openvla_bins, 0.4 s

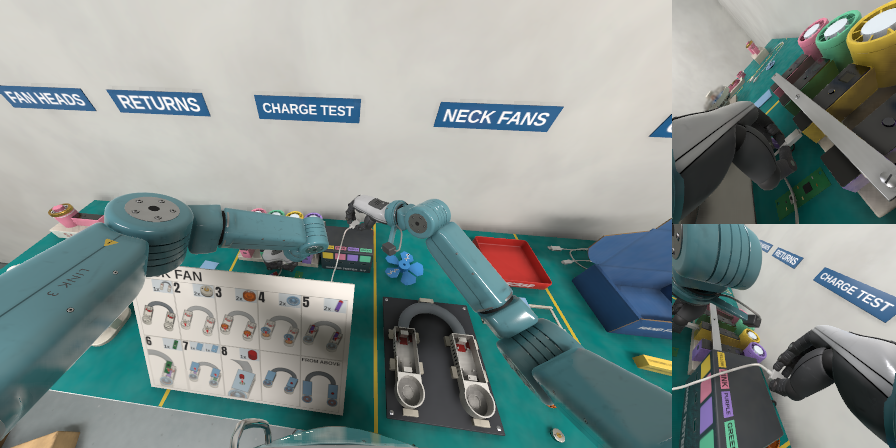R 51 -4 628, -29 41 86, -62 -77 16, 11, tips 14 31 125, 22 57 125, 4 58 126. L -160 136 665, -3 69 72, 99 14 -9, 0, tips 18 -38 105, 19 -53 107, 7 -43 67. Base. Head 0 46. Camera 604, 0 -70 -72

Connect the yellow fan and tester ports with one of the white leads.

128 128 128 128 128 128 2 128 128 128 128 128 128 128 128 128 129 126 131 128 128 128 0 128 128 128 128 128 128 128 128 126 128 128 128 128 128
